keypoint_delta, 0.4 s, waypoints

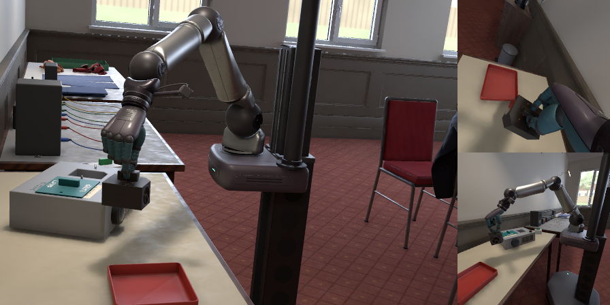R -181 340 1186, 0 100 0, -24 0 -97, 1, tips 15 35 124, 16 57 126, 7 45 62, -10 42 56, -22 42 51. Camera 539, 2 23 97, 100 -9 0

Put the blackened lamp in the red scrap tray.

R568518366499501494500501503t501511497i502488496r500500501l501499501
